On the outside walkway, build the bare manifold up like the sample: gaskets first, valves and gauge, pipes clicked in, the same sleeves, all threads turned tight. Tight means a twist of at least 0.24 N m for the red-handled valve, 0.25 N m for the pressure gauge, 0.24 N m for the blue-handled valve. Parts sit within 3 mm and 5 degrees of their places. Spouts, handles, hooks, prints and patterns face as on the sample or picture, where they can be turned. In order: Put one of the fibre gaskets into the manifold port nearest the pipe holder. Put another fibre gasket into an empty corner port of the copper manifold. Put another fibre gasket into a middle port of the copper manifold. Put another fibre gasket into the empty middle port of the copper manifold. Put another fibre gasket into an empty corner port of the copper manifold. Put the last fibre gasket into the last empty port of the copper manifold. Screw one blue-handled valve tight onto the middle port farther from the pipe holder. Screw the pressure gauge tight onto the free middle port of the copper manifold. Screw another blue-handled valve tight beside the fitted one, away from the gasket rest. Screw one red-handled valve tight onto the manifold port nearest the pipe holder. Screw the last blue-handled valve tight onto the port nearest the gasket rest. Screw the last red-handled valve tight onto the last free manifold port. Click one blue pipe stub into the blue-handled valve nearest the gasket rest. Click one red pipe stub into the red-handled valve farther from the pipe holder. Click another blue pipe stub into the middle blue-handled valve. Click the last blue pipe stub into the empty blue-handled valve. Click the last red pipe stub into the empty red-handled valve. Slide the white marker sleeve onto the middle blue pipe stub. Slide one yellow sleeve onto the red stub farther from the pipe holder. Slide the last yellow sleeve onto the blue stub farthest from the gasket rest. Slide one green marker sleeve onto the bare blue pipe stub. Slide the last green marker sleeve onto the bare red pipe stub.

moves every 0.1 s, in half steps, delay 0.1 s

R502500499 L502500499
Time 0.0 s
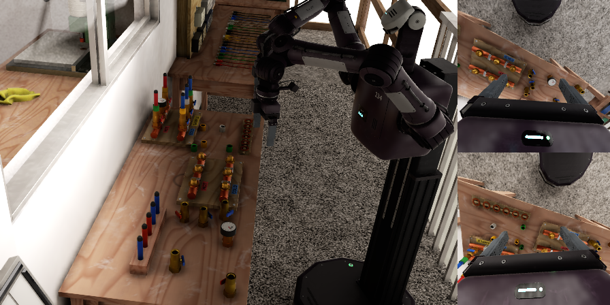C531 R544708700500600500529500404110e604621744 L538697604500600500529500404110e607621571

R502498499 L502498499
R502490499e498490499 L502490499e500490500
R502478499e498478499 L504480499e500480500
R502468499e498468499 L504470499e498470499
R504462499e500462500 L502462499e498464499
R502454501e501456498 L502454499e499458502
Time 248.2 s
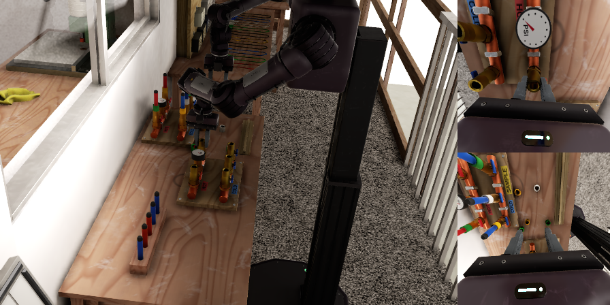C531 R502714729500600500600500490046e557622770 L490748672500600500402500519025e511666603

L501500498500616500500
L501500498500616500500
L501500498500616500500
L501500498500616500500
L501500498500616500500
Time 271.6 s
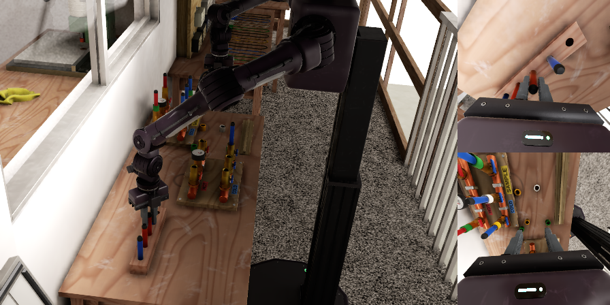C531 R502714728500600500600500490046e557622770 L455755563500600500580500560015e504632544

hold
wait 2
L501466498
L506430502
L525414515
L548420529
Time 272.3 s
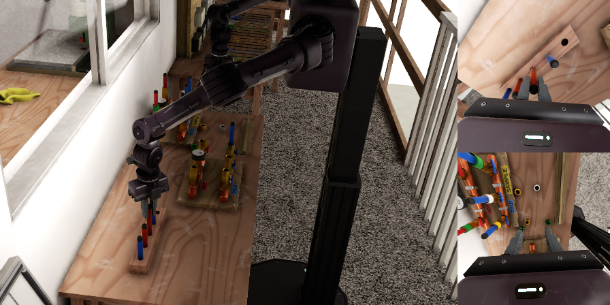C531 R502714728500600500600500490046e557622770 L456745564500600500580500560015e506628540

L565436542
L575450553e529488468
L579460562e523496477
L577468566e508496492
L574472572e495492505
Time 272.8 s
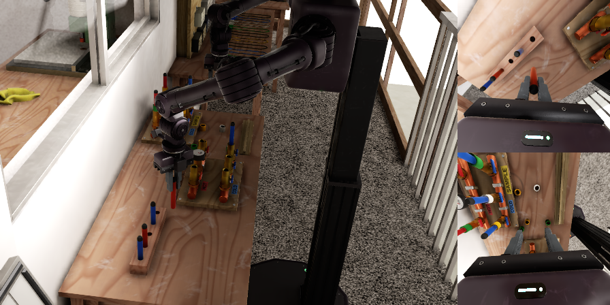C531 R502714728500600500600500490046e557622770 L474730577500600500580500560015e514620530

L570474577e486498513
L565478582500500500500e475502524
L560480584e464506540
L552480591e455506552
L547484595e446500568
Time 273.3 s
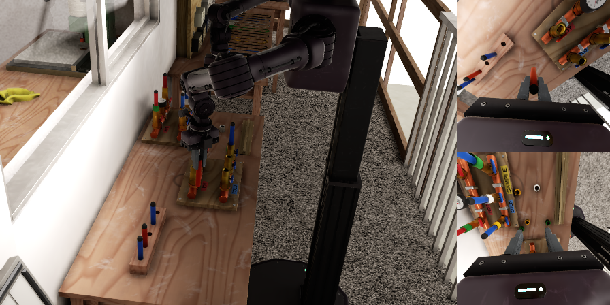C531 R502714728500600500600500490046e557622770 L491723600500600500580500560015e509620535

L536486599e442494584
L527486600
L520488603
L513490605
L503490604
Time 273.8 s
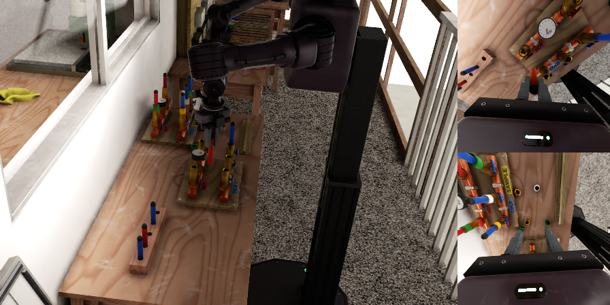C531 R502714729500600500600500490046e557622770 L499719627500600500580500560015e495621558

L495492604
L487494604
L481494603e494492606
L476496599e501484604
L472498596
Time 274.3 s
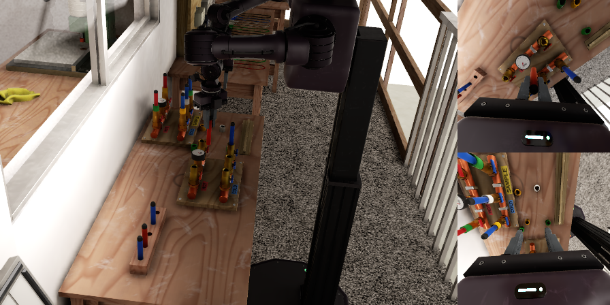C531 R502714729500600500600500490046e557622770 L495717656500600499580500560015e490622586

L474500580
L478502558e513494561
L488502530
hold
L501500496
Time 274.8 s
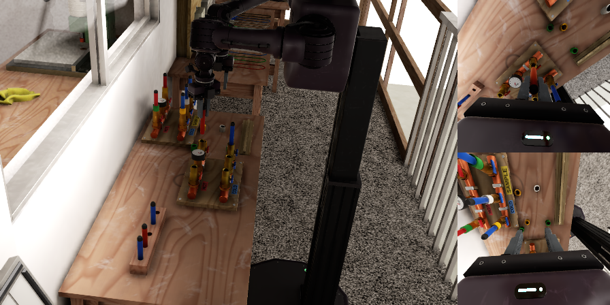C531 R502714729500600500600500490046e557622770 L490718673500600500580500560015e492620605

hold
hold
hold
L501500496
hold
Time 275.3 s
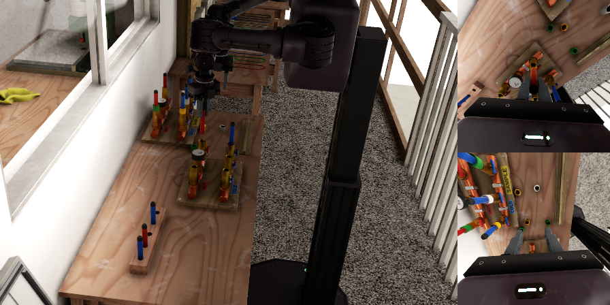C531 R502714729500600500600500490046e557622770 L489718673500600500580500560015e492620605

hold
hold
L503516495
L504532493
L503534495
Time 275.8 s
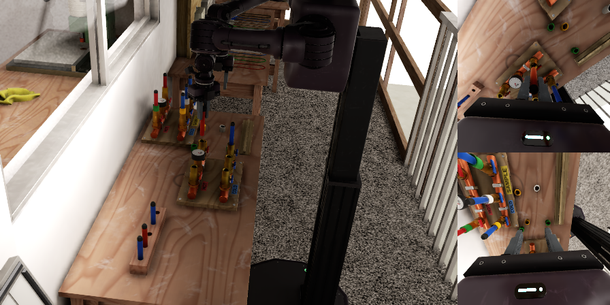C531 R502714729500600500600500490046e557622770 L490720672500600500580500560015e492621605

L503526497
L503514497
hold
hold
L501508498
L502518499
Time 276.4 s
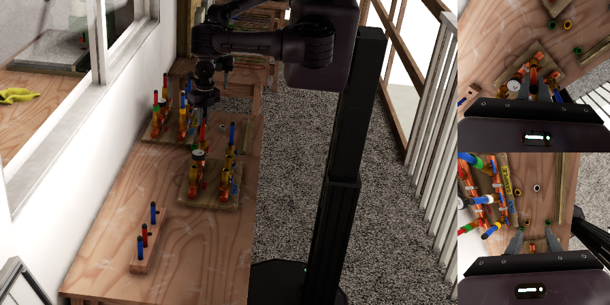C531 R502714729500600500600500490046e557622770 L490725672500600500580500560015e493624605

L502518499
L503516495
hold
hold
L501490496
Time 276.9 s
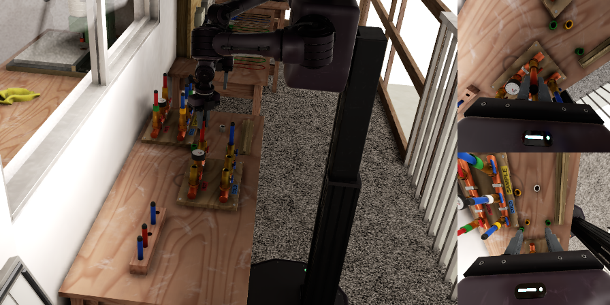C531 R502714729500600500600500490046e557622770 L490728672500600500580500560015e493626606

L503480497
L503480497
L501486498
hold
hold
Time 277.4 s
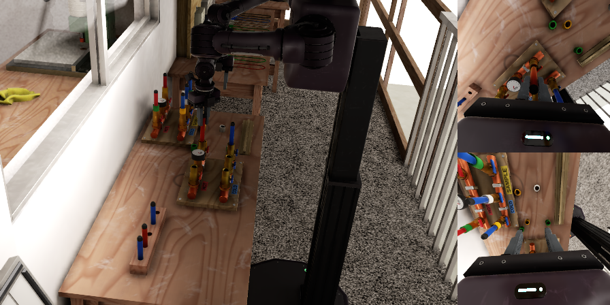C531 R502714729500600500600500490046e557622770 L490725672500600500580500560015e493624605

L502500499
hold
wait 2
L503488497
L501476496
L501470498
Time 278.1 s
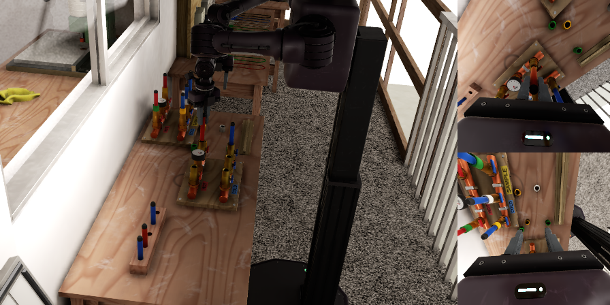C531 R502714729500600500600500490046e557622770 L490724672500600500580500560015e493623605

L502476499
L502498499
L502520499
L502530499
L503528497
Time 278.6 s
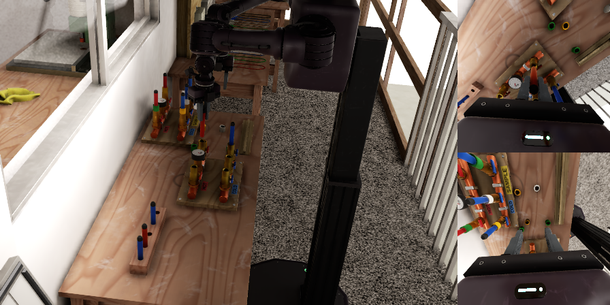C531 R502714729500600500600500490046e557622770 L490721672500600500580500560015e492622605

L501518496
hold
hold
hold
L502508499
L502514499
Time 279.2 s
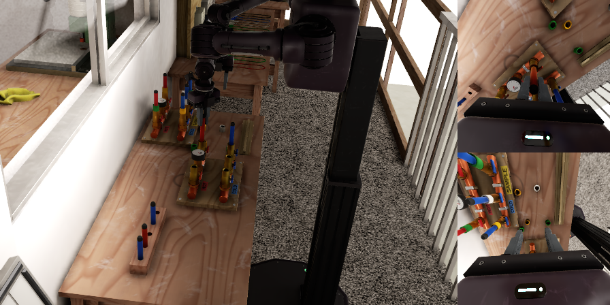C531 R502714729500600500600500490046e557622770 L490725672500600500580500560015e493624606

L503518497
L501516496
L501510498
L502502499
L503488497
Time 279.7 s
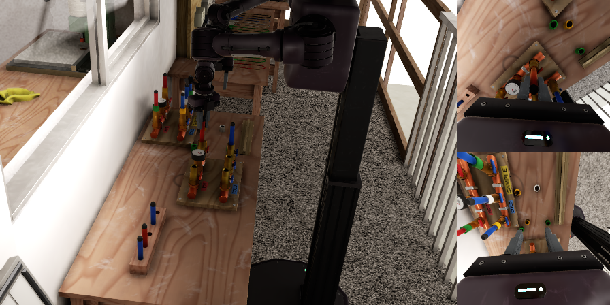C531 R502714729500600500600500490046e557622770 L490729672500600500580500560015e493626606

L503476497
L501478498
L501488498
L502496499
L502498499
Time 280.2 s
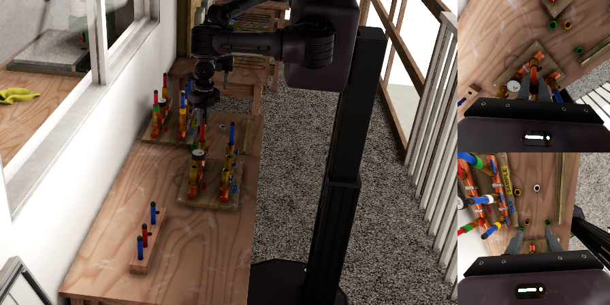C531 R502714729500600500600500490046e557622770 L490725672500600500580500560015e493624605

hold
hold
L501488496
L501474496
L502470499
L502476499
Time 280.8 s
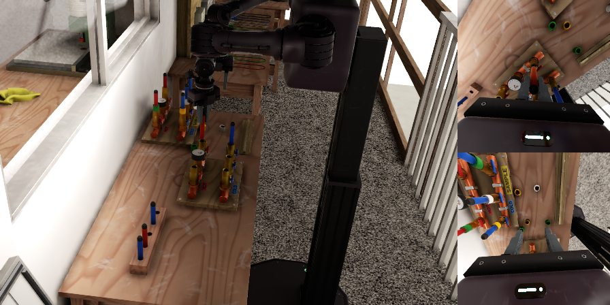C531 R502714729500600500600500490046e557622770 L490722672500600500580500560015e492623605

L502498499
L503520497
L503530497
L501528498
L501516498
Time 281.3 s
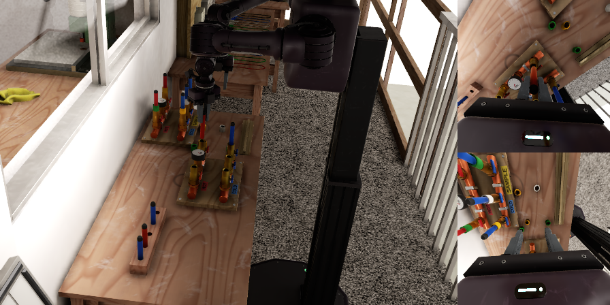C531 R502714729500600500600500490046e557622770 L490723672500600500580500560015e493623605

L502506499
hold
hold
L501508496
L501516496
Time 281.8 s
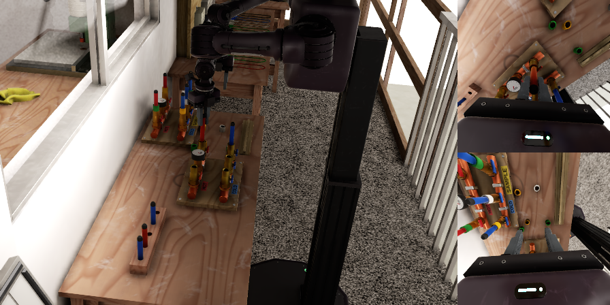C531 R502714729500600500600500490046e557622770 L490725672500600500580500560015e493624606

L502520499
L502520499
L502512499
L502502499
L503484497
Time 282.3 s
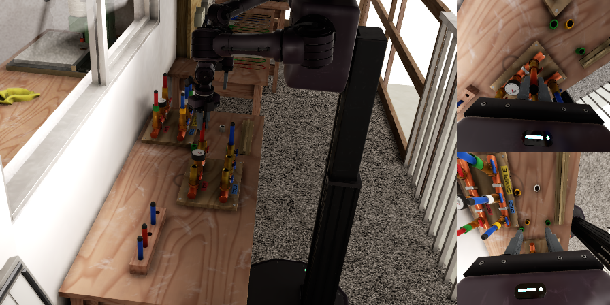C531 R502714729500600500600500490046e557622770 L490729672500600500580500560015e493627606

L503472497
L501476498
L501488498
L501496498
hold
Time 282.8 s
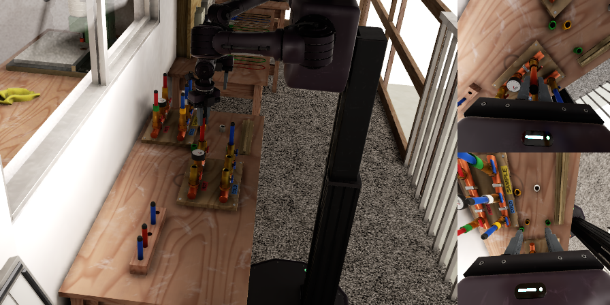C531 R502714729500600500600500490046e557622770 L490725672500600500580500560015e493624605

hold
L503486497
L503472497
L501470498
L502476499
L502498499
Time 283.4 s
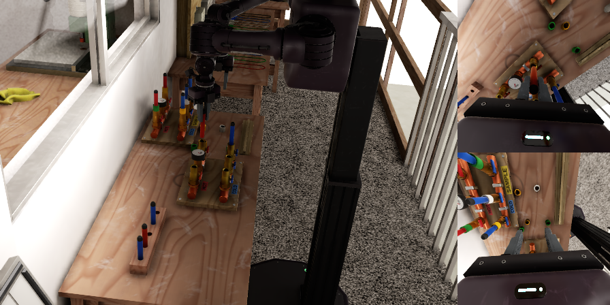C531 R502714729500600500600500490046e557622770 L490720672500600500580500560015e492622604

L502520499
L502530499
L501530496
L501518496
hold
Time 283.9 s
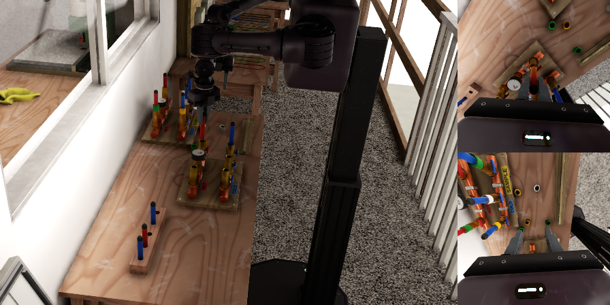C531 R502714729500600500600500490046e557622770 L490724672500600500580500560015e493624605

hold
L500512500
L498526501
L498528499
L500522500
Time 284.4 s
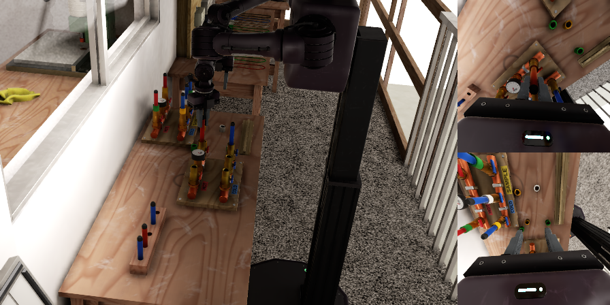C531 R502714729500600500600500490046e557622770 L489728672500600500580500560015e493626606

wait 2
L501502498
hold
L501504498
L501510498
L502518499
L502524499
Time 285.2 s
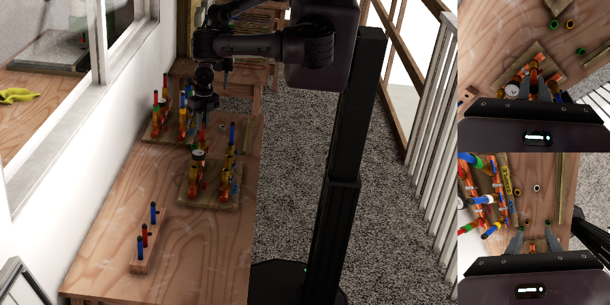C531 R502714729500600500600500490046e557622770 L489730672500600500580500560015e494628607

L501528496
hold
hold
L501516496
L501506496
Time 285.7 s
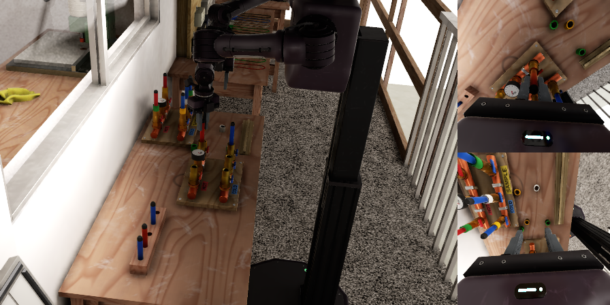C531 R502714728500600500600500490046e557622770 L489731673500600500580500560015e494628607

L501500496
L501496496
hold
hold
hold
hold
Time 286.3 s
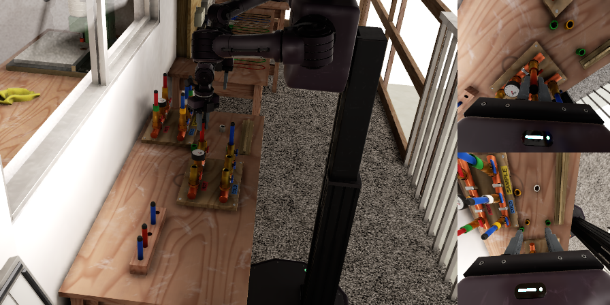C531 R502714729500600500600500490046e557622770 L489731672500600500580500560015e494628607

L501496498500500500517
hold
hold
hold
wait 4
L503466497
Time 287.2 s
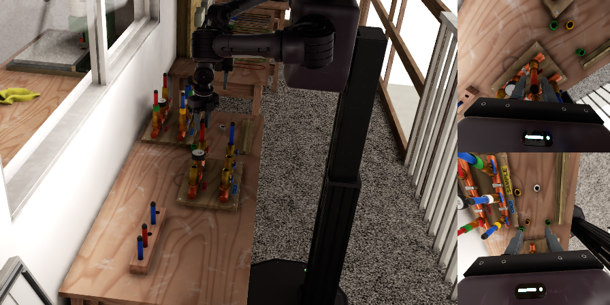C531 R502714729500600500600500490046e557622770 L489730672500600500580500560032e494628607

L502432492500500500503
L491430464e485448463
L479448432e482458437
L470470409
L467488400
